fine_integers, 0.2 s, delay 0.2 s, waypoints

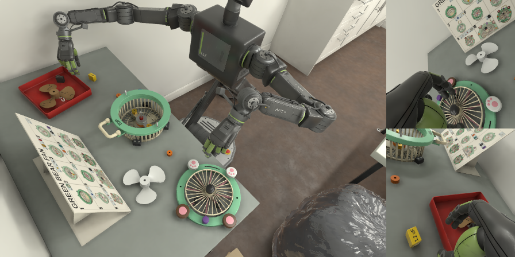R 521 -488 83, -12 10 -99, 67 74 -1, 45, tips 15 17 124, 24 77 126, 7 77 126, -10 40 66, -21 39 59. L 440 314 199, 0 0 -100, -100 0 0, 52, tips 15 -13 124, 24 -80 125, 6 -80 125, -10 -41 66, -22 -39 60. Base. Camera 921 536 962, -50 -35 -79, -68 72 12
52065,-48766,8319,-10829,-27945,-714,4507,1507,1691,12428,2416,7718,12573,671,7678,12564,-1030,4002,6589,-2128,3917,5942,43986,31396,19870,-22191,22191,-52,5250,1476,-1282,12442,2382,-8020,12519,641,-8044,12521,-983,-4051,6609,-2165,-3915,5978,0,0,0

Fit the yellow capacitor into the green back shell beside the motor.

50787,-47737,8369,-6566,-29180,-389,4532,1562,1687,12427,2416,7731,12574,666,7590,12556,-1036,3992,6585,-2095,3922,5950,43962,31431,19896,-22196,22195,-55,5180,1487,-1336,12446,2444,-7973,12536,638,-8039,12558,-984,-4055,6624,-2146,-3915,5981,2,21,-1
